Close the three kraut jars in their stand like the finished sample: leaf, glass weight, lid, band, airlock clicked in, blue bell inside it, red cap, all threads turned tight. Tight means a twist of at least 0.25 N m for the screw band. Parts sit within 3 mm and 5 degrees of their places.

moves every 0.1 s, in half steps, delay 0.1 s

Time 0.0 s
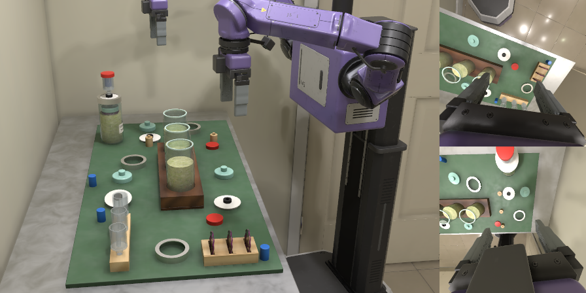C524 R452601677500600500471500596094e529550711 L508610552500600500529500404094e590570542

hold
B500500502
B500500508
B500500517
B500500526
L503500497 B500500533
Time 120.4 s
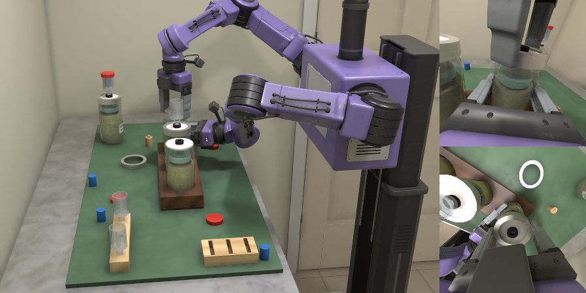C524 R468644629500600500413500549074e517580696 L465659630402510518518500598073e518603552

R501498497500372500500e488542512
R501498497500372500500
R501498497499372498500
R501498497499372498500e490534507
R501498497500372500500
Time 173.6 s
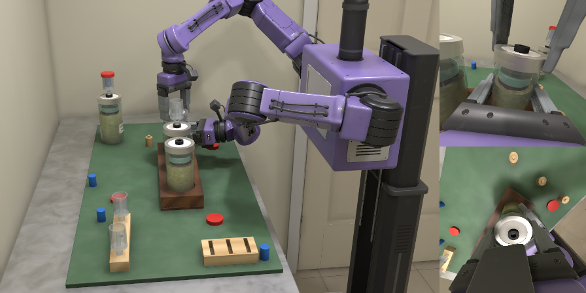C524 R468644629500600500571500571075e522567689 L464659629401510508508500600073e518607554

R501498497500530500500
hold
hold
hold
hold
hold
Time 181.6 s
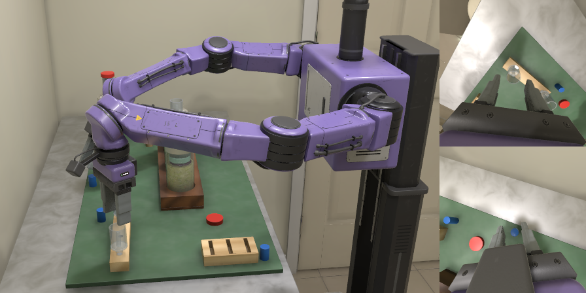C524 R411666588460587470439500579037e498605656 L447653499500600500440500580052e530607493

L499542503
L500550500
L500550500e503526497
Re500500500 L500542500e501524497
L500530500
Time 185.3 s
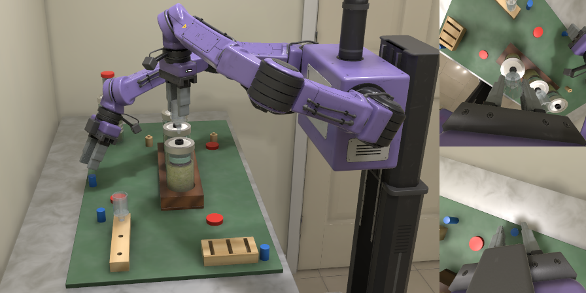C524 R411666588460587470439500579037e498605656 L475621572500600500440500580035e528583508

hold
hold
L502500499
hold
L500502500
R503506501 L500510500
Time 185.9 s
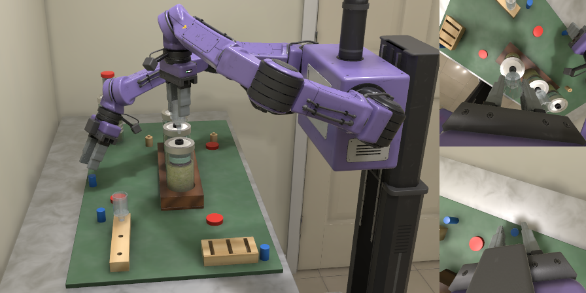C524 R411666588460587470439500579037e498605656 L475621572500600500440500580035e528583508

R503514503 L500520500
R503526503 L502526499
R503534503 L500526500
R503532501 L500522500
R500524500 L500518500
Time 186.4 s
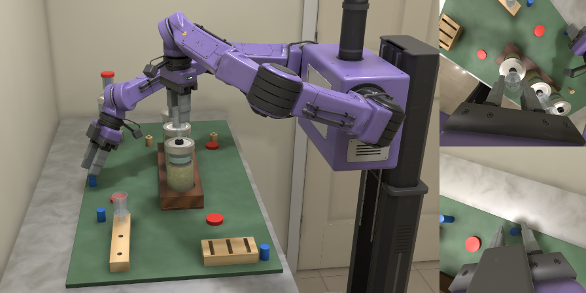C524 R412672588460587470439500579037e498607656 L475626572500600500440500580035e527585507

R500514500 L502512499
hold
hold
hold
R501498502500500500479
hold
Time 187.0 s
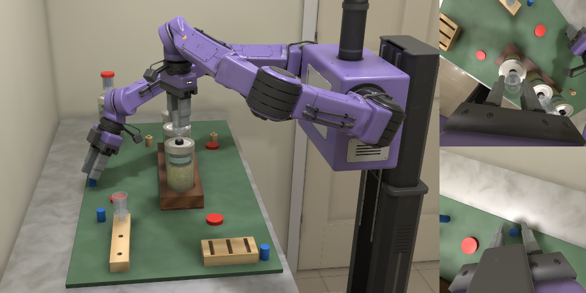C524 R412673588460587470439500579032e498608656 L475628572500600500440500580035e527586507

hold
hold
hold
R500500500500500500495
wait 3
L500504500
L500512500
L500518500
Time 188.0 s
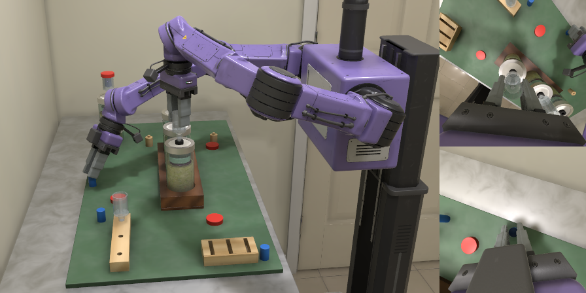C524 R412673588460587470439500579020e498608656 L475628572500600500440500580035e527586507

L500520500
L500520500e496516495
L500528500e494520496
L500534500e494522496
R497502499 L500536500
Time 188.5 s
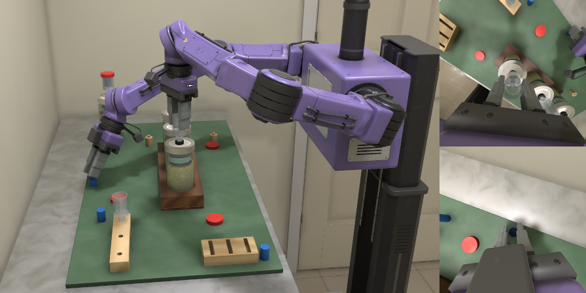C524 R412673588460587470439500579020e498608656 L475630572499600500439499580035e526588506

hold
hold
L500526500
L500516500
L500508500
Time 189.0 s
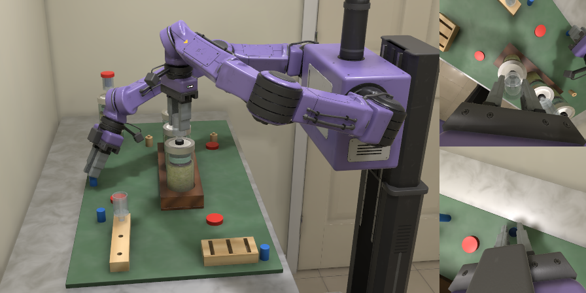C524 R412673588460587470439500579020e498608656 L475630572499600500439499580035e527588506

L500500500
L500496500
L502494499
hold
L503492501
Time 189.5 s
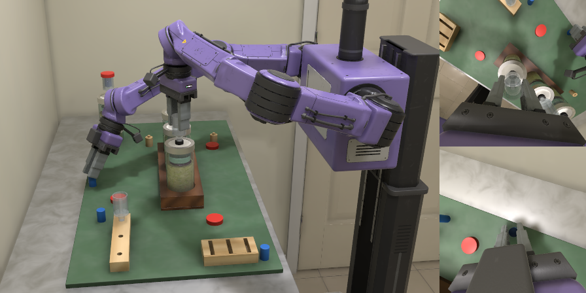C524 R412673588460587470439500579020e498608656 L475630572500600500440500580035e527588506

hold
hold
hold
R503478501500502500500 L500494500500500500517
R504452500
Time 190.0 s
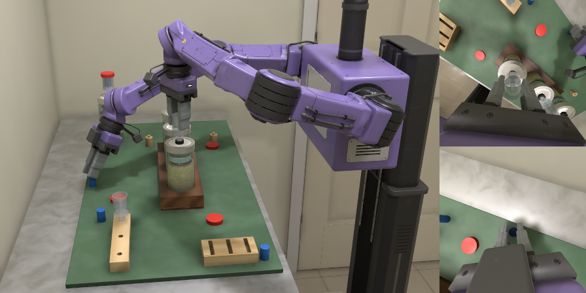C524 R412671588460587470440500580020e498607656 L475629572500600500440500580052e527587507

R512416503500506500500
R522392505500508500500e510436531 L503498501
R536380507500512500500e513426538 L502484499
R549380510501514497500e521422541 L502462499
R563386513501516497500e526418543 L503440497
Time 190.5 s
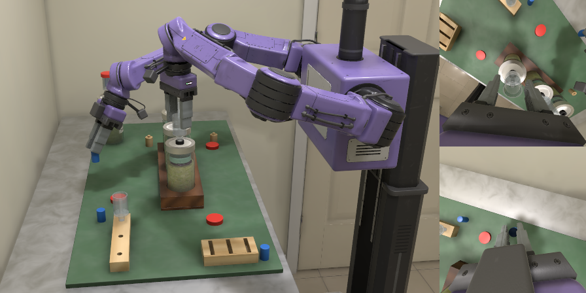C524 R417650590458587473445500584020e501593663 L475626572500600500440500580052e527585507

R574390512501516497500e533418542 L509430491500502500500
R584398514502516499500e538422544 L524442471501506497500
R589404516502516499500 L541464446500510496500
R595410515500516500500 L560498420499514494500
R600416516499516498500 L571524406501516493485e551528406
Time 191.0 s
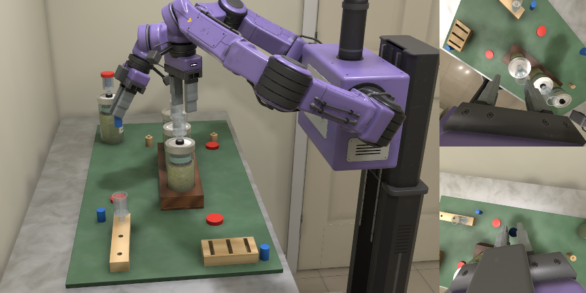C524 R436626593455587479457500590020e510575673 L482616563502600500444501583052e533580501

R607424517499516498500 L576548401501518493500e557546399
R610430519501516497500 L574560402502520490500e561556403
R611440521502514499500 L573566405502522490500
R609452520502512499500e558456535 L574570407502524490500
R593474516502510499500e547470529 L573574409502524490500
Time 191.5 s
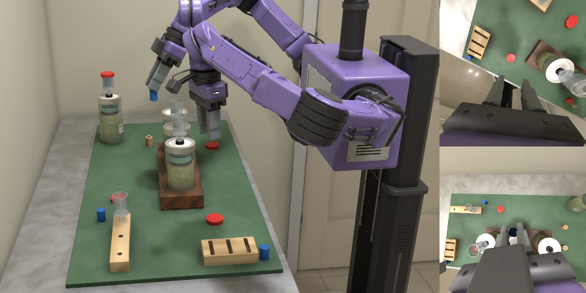C524 R460611598452586484467500594020e523561682 L498628542508600502458502591037e548592479

R572492513 L571578410502524490500
R541502508 L569580411502522490500
R517504503499502498500 L567582412504522489500
L565584413504520489500
L566586414502520490500
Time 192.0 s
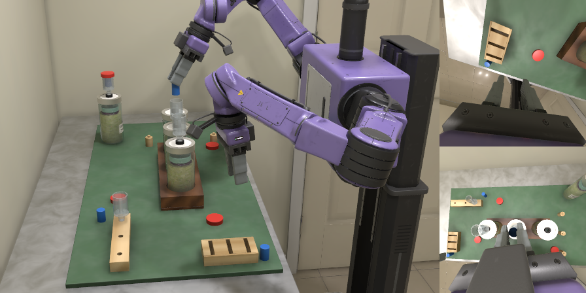C524 R470610599452587485470500596020e528559685 L516648519516599503476501597037e569605467

L565588417503518492500
L561586423503518492500
L547576439502514495500
L533562456
L516536477499504498500
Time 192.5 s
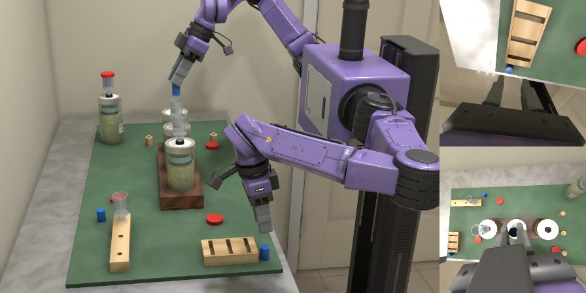C524 R470610599452587485470500596020e528559685 L527665506520598503487500599037e589611464

hold
L502502499
L501500502500500500500
hold
L500500500
R501506502 L498506501
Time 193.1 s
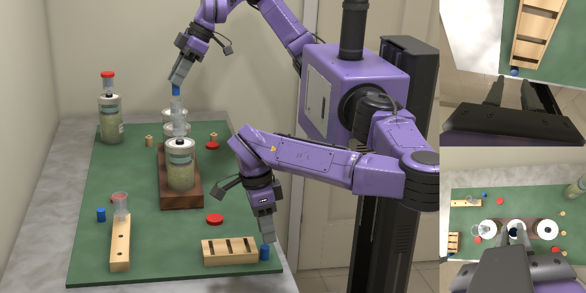C524 R470610599452587485470500596020e528559685 L527667504521598502487500599037e590611464

R499514503 L498514501
R499526503 L499528503
R498532501 L499536503
R500536500 L499534503
R500534500 L500524500
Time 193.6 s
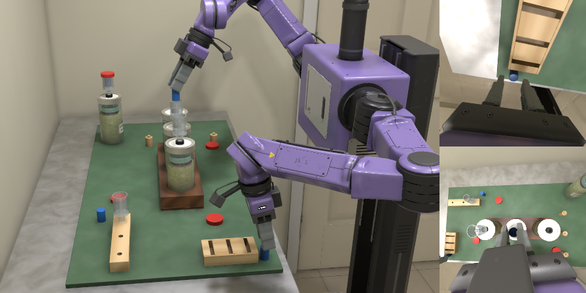C524 R470616600452587485470500596020e527560685 L527673505521598503487500599037e589612464

R503530501 L500512500
R501522502e492510502 L500504500
R500512500
R500506500
hold
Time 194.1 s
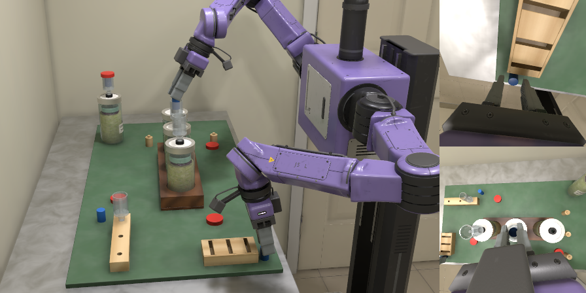C524 R470620600452587485470500596020e526561686 L527674505521598502487500599037e589612464

L500500500500500500479
hold
hold
hold
hold
hold
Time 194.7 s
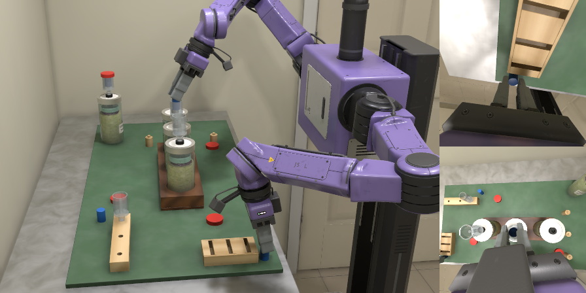C524 R470620600452587485470500596020e526561686 L527674505521598502487500599020e589612464

hold
L500500500500500500495
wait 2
R500500500500500500510 L509486505
L518470511500498500500
L528448527500496500500
R501496502 L531432543500494500500
R502480504502498499500 L516418563500492500500
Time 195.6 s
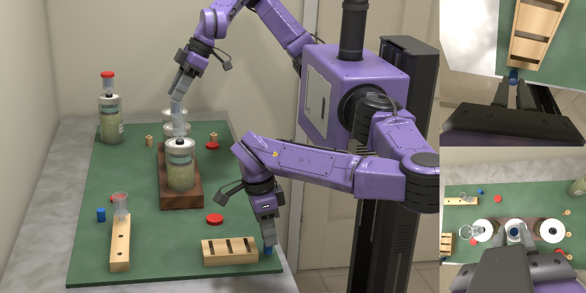C524 R470620600452587485470500596030e526561686 L531666509520598503485500599020e592612464

R504464509504496498500 L499408580500490500500
R511462528505494496500 L479406589501490497500
R522478552507490492528 L466408593501488497500e390468514
R531514576510486489500e518528567 L455412593502488499500e381464524
R537548591515482484500e516544577 L449414594500488500500
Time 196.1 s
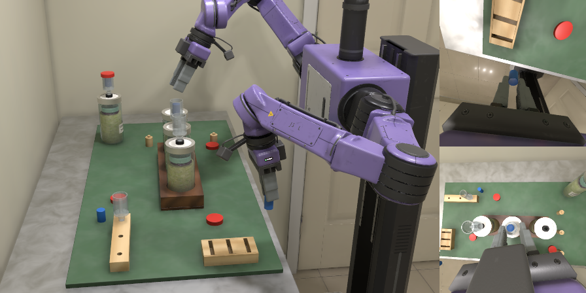C524 R473615608457589486464497593058e529562693 L527646528520598504477500597020e573606466

R541576598516478482500e515556579 L442416593500486500500
R542590595517474479500e515562575 L436418591500486500500
R543596593519472478500e514566568 L432422591502486499500
R544600590518470476500e513570562 L429426590503486501500
R542600586518470476500e516570559 L426430587501486502500
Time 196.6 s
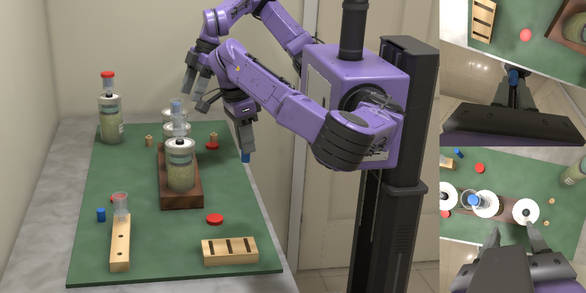C524 R482635629473596491446492584058e533577710 L512627548520598506467501594020e549593479

R539602585515470475500 L420432585501486502500
R539604584513472476500 L414436581500488500500
R540604581511472477500 L406442579502488499500
R537606575510474480500 L397452572501488502500
R533604571509478481500 L392462561501490502500
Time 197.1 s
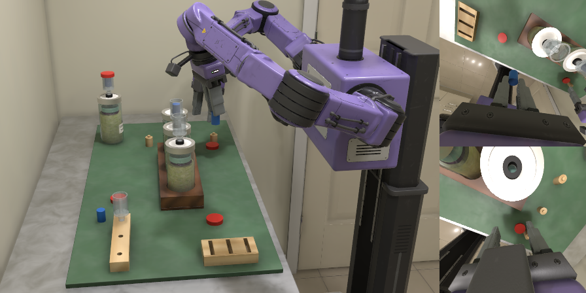C524 R490656646491599496428496570058e538593721 L495614565520598508459501591020e533581500

R526590556507482486500 L402478541501492502500e457494588
R518568538504488489500 L423494520
R510538517 L454504506501496502500
R504516505 L479504498
hold
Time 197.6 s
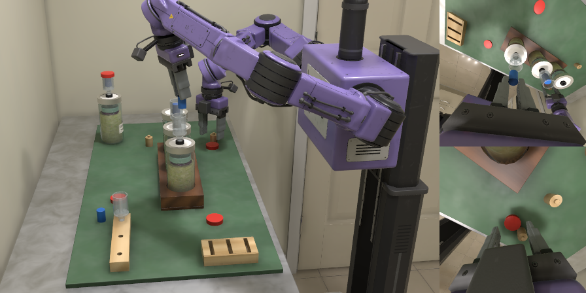C524 R495673656500600499421501561058e542601724 L477611572519598509454501589020e527580513

hold
hold
hold
hold
L499508498
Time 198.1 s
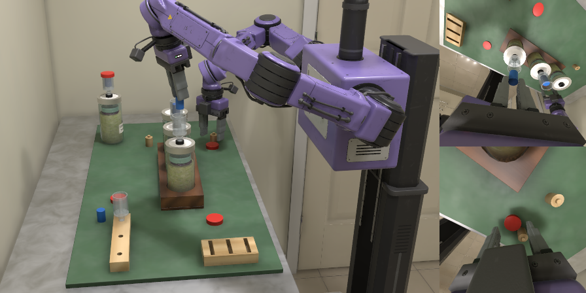C524 R495673656500600500421500561058e542601724 L477611572519598509454500589020e527581513

L498516501
L496528502
L498532501
L500536500
L502534499
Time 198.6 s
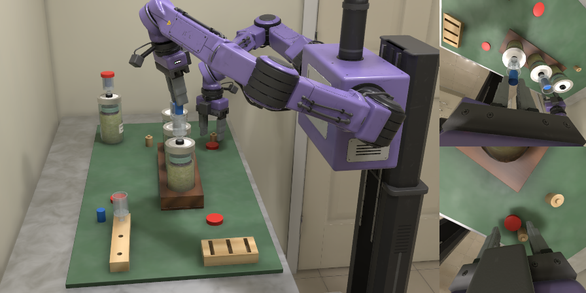C524 R495673656500600500421500561058e542601724 L476616572519598509454500589020e526584512

L500530500
L500524500
L500514500
hold
hold
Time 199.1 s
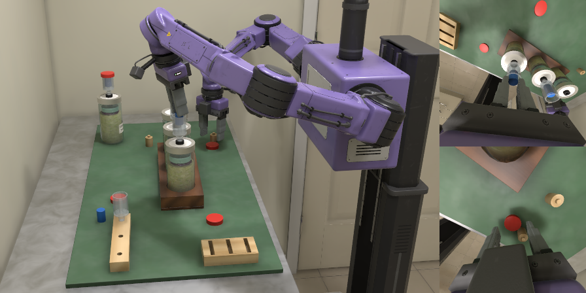C524 R495673656500600500421500561058e542601724 L476621572519598509454500589020e525586511

hold
L500500500500500500510
hold
hold
hold
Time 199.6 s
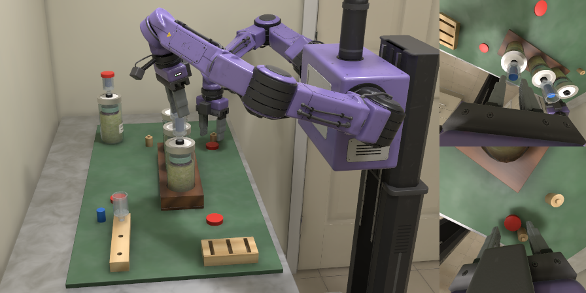C524 R495673656500600500421500561058e542601724 L476621572519598509454500589030e525586511

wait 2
L499490498
L496474495500496500500
L485472483498486501500e503490503
L467484462497474503500
L450512439497460503522
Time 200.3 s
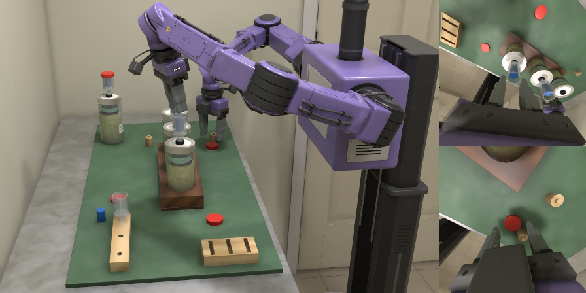C524 R495673657500600500421500561058e542601724 L473618568517598510445501583031e526585511

L433538421497444503500
L427558413497430503500
L425568414499420503500
L426572417499416503500e502538471
L427576419501416502500
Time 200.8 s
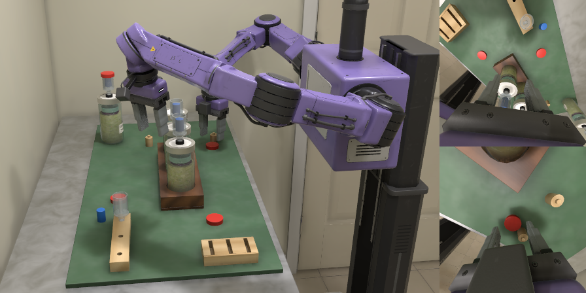C524 R495673656500600500421500561058e542601724 L458630551509598516411501545052e527590504

L431582422503420501500
L433586423504424500500
L444582436504438500500
L458572451503454501500
L474550472501472502500
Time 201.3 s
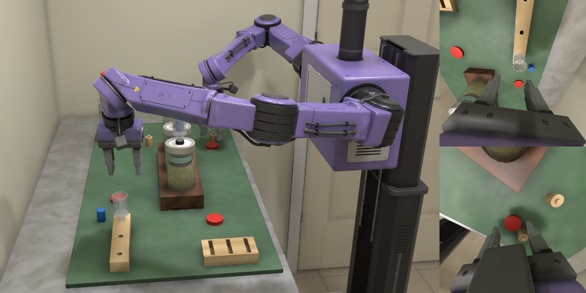C524 R495673656500600500421500561058e542601724 L444649534499598521400501491052e526599502

L488524488
hold
hold
L501500502
hold
hold
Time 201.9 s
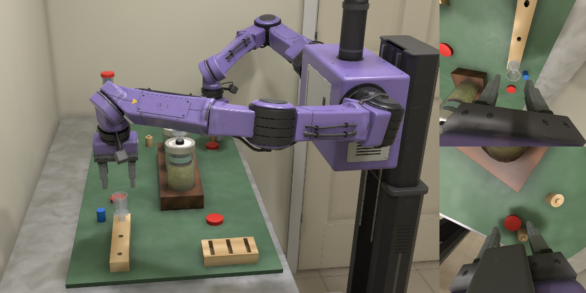C524 R495673656500600500421500561058e542601724 L443651533497598520401500487052e526600502

L501508502
L501518502e498518496
L500532500e498522496
L498542501
L498550501
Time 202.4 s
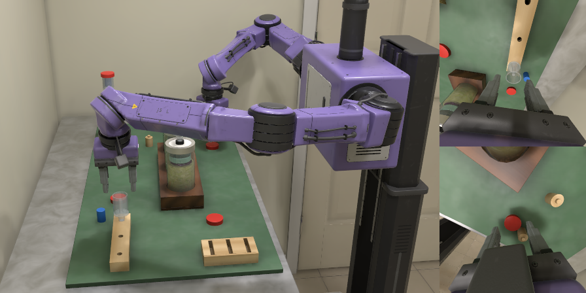C524 R495673656500600500421500561058e542601724 L443656534497598520401500487052e525603501

L500550500
L500542500
L500530500
hold
hold
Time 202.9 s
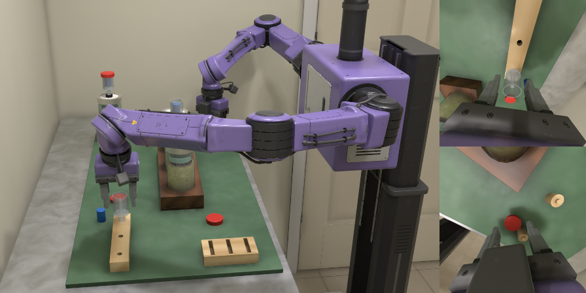C524 R495673656500600500421500561058e542601724 L443665534497598520401500487052e525606501

hold
L502500499500500500460
L502500499500500500460
L500500500500500500460
L500500500500500500490
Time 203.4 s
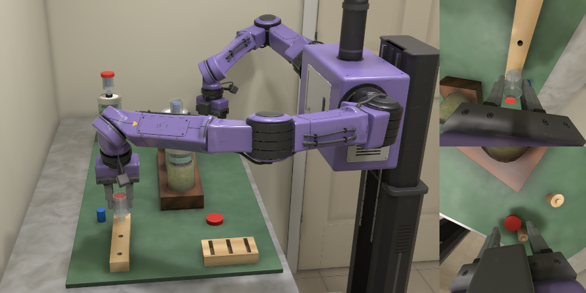C524 R495673656500600500421500561058e542601724 L443665534497598520401500487035e525606501

L500500500500500500490
L500500500500500500490
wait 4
L500482500
L502462504
L506436517500498500500
L510422537500494500500e503468503
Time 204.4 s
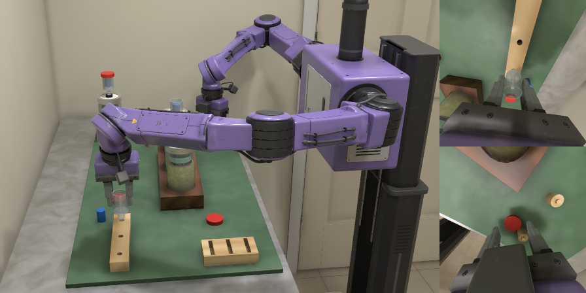C524 R495673656500600500421500561058e542601724 L443661534497598520401500487035e525603501

L518412562500490500500
L522412580500488500500
L528416593499486498500
L528420599501484497500
L530424603502484499500
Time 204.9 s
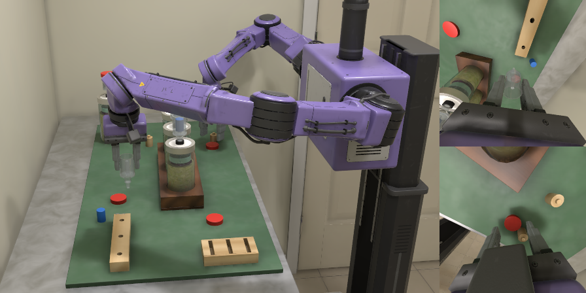C524 R495673656500600500421500561058e542600724 L448640552495598520403500477035e525593505

L528426604500484500500e496456544
L531430605500482500500e496458548
L531432609500482500500e496458557
L531436609500482500500e498456563
L531438611500482500500e501458568
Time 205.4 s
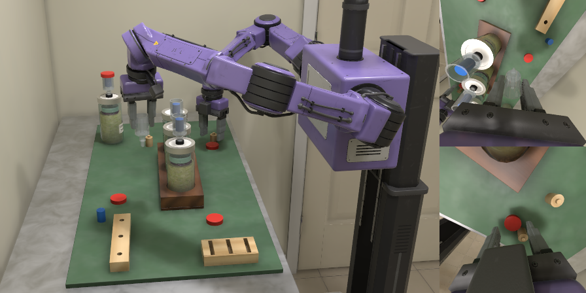C524 R495673656500600500421500561058e542601724 L454624577493598518407500464035e525582517

L531442611502480499500e503460573
L532446613502480499500e504464580
L531452616500482500500e508470589
L533458619501484502500e510476592
L534468621501484502500e511484596
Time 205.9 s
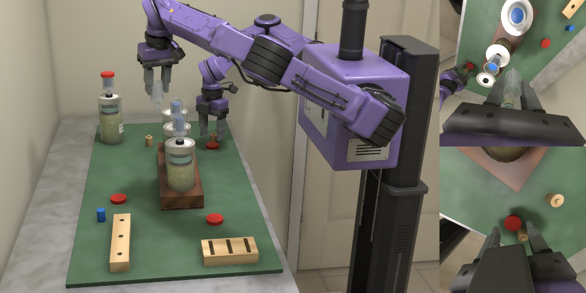C524 R495673656500600500421500561058e541601724 L461612603490598517413500450035e526574536

L534482621503484501500e513494595
L532514613503484501500e509504586
L528542599503486501500e507514567
L519556566e498516538
L509552533500494500500e495516513
